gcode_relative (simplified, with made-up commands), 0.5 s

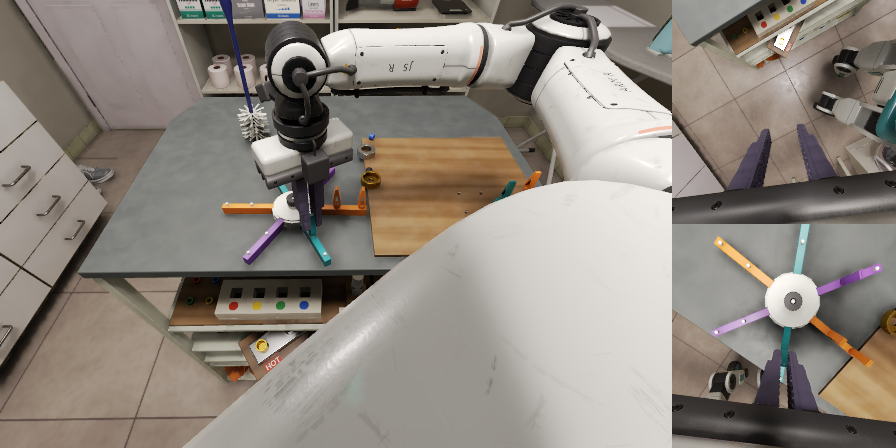R 404 -245 64, 0 0 -100, -23 -97 0, 10. L 359 180 177, 0 0 -100, -88 -48 0, 40. Base. Head -42 50. Camera 127 -52 456, 47 -43 -77, -67 -74 0

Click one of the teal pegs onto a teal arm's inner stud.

T1 G91 G1 X0.0 Y-0.1 Z-19.1 A0.0 B0.0 C0.0 S0.0
